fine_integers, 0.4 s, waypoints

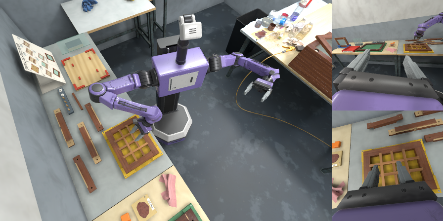R 362 -393 170, 18 -68 -71, -96 -26 0, 50. L 393 349 344, 47 -88 -7, -85 -43 -30, 94. Base. Camera 737 -346 1179, -43 17 -89, 31 95 3
36202,-39273,16957,20232,-15451,8267,4962,39274,34911,34445,15286,-12676,17173,9400,0,0,0

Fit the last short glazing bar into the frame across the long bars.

done
